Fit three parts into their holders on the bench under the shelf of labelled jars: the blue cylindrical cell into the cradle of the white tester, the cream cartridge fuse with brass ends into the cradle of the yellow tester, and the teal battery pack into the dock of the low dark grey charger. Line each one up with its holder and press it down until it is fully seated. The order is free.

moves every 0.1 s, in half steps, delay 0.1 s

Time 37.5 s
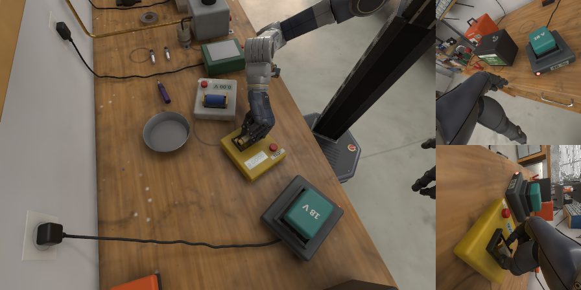C564 R522645329454582466559500419010t515529623i516563625m507544563r490543556l478542551e550638430 L613616293500600500549500587096t515512623i521394624m504394625r487393622l472396602e694596290

R502456500t500500501i500502500m500498503r500499502l500499501
R504460500i499502500m500498507r500498506l501498505
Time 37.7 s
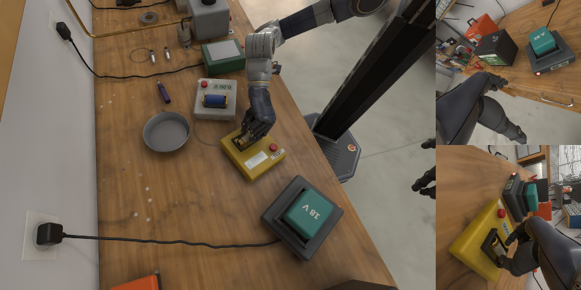C564 R522641329453582466559500419012t515528623i516564625m507544563r490543556l478542551e548635430 L613616293500600500549500587096t515512623i521394624m504394625r487393622l472396602e694596290

R504470500m500498507r500498504l500499504
R502482502t500499500m499500505r500499507l500499503
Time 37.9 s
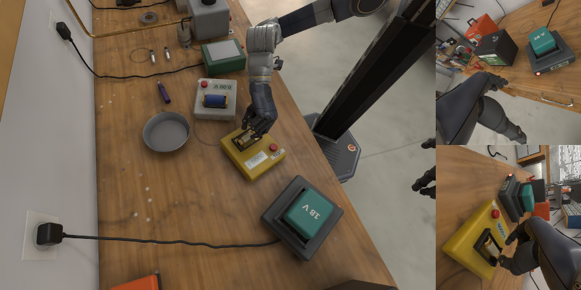C564 R522637329453582466559500419011t515528624i515566625m507542568r490541559l478540554e546633429 L613616293500600500549500587096t515512623i521394624m504394625r487393622l472396602e694596290

Rr500499505l501498503
Rm500500502r500499505
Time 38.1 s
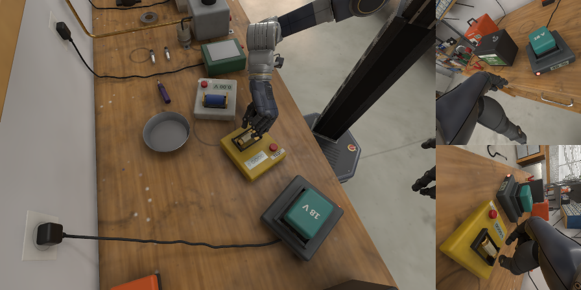C564 R522636329454582466559500419012t515527624i515566625m506542570r490541562l478540555e545632429 L613616293500600500549500587096t515512623i521394624m504394625r487393622l472396602e694596290

Rm500500502r500500502l501499503
R504498502t500495500i500505500m500500502r500500501
